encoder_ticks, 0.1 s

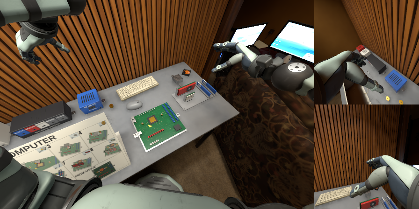R joints 143 68 49 120 12 3 -15, 529 -149 397, 26 82 -50, 94 -8 34, 81, tips 13 -10 103, 18 89 104, 3 90 105, -11 90 102. L joints 169 4 9 99 77 -38 65, 438 388 432, 40 20 -89, 43 -90 0, 79, tips 13 10 103, 17 -89 104, 3 -74 105, -11 -80 103. Torso joints 728. Base. Head 7 54. Camera 126 8 651, 58 7 -81, 12 -99 0
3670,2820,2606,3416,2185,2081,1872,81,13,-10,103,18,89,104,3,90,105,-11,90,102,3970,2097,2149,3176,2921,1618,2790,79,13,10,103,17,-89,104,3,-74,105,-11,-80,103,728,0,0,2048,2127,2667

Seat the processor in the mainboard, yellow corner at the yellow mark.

3670,2820,2606,3416,2185,2081,1872,81,13,-10,103,18,89,104,3,90,105,-11,90,102,3969,2097,2149,3176,2921,1618,2790,61,13,10,103,13,-89,104,5,-38,67,-9,-33,60,728,0,0,2048,2127,2666
